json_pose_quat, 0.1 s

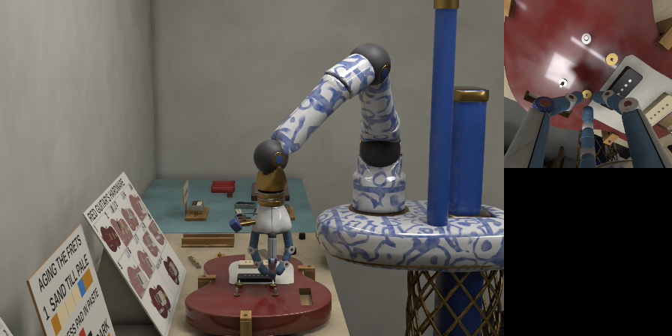R 356 378 92, 0 -1 -100, 2 -100 1, 18, tips 0 -17 146, 14 9 147, -15 9 147. Base. Camera 388 1869 600, 1 -98 -19, -100 -1 -1
{"arm": {"position": [0.356, 0.378, 0.092], "rotation": [0.003, 1.000, 0.011, -0.002], "gripper": 0.018, "thumb": [0.000, -0.017, 0.146], "index": [0.014, 0.009, 0.147], "middle": [-0.015, 0.009, 0.147]}, "base": [0.000, 0.000, 0.000]}

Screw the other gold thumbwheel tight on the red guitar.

{"arm": {"position": [0.362, 0.377, 0.091], "rotation": [0.003, 0.968, 0.252, -0.001], "index": [0.014, 0.009, 0.146], "middle": [-0.015, 0.008, 0.147]}}
